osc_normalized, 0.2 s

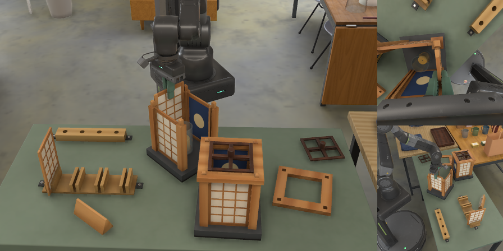R 362 -241 221, 0 0 -100, -96 -27 0, 6. Base. Camera 1502 -703 1013, -73 34 -60, 43 90 -2

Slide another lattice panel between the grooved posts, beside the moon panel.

[0.002, 0.001, -0.158, 0.000, 0.000, 0.000, 0.62, 0.000, 0.000, 0.000]
